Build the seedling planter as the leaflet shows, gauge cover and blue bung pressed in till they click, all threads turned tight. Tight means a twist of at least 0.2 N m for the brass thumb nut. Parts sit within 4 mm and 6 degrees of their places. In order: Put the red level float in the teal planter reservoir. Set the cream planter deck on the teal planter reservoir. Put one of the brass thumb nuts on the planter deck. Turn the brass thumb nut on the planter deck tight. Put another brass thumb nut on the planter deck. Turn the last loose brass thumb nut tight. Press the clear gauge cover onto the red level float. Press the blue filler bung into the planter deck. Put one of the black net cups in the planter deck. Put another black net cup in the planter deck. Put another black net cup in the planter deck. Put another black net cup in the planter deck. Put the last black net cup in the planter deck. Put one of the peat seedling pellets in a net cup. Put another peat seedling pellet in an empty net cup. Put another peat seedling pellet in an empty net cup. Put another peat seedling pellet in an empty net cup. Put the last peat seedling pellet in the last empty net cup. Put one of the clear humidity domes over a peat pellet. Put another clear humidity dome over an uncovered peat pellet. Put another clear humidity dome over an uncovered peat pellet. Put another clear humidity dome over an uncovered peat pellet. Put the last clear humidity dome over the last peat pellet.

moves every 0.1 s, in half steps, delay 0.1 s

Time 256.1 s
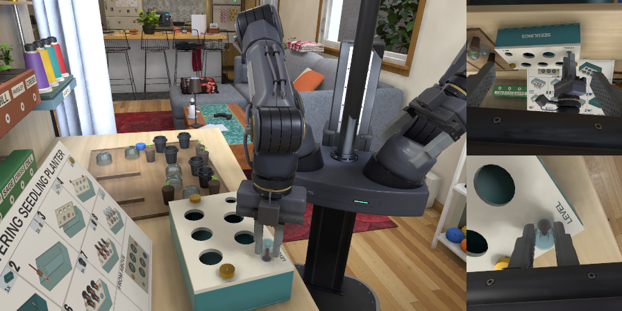C524 R517607367499600499598500479021e513518439 L577568394432573494509500400110e661497456

R500500503
hold
hold
hold
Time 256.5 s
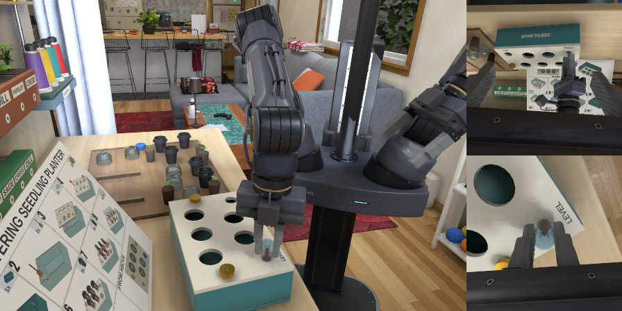C524 R517607367500600500598500479021e513518439 L577568393432573494509500400110e661498456

R500498503
R500496503
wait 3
R500496503501498502511
hold
R500496503500500500500
hold
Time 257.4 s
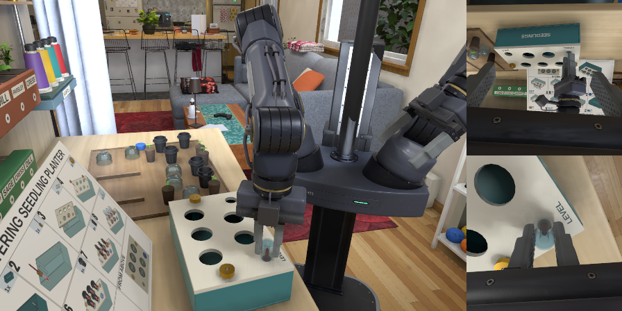C524 R517607367500600500598500480026e513517439 L577568393432573494509500400110e661498456

R500498503
hold
R498480504
R495448510
R482434534500504500518
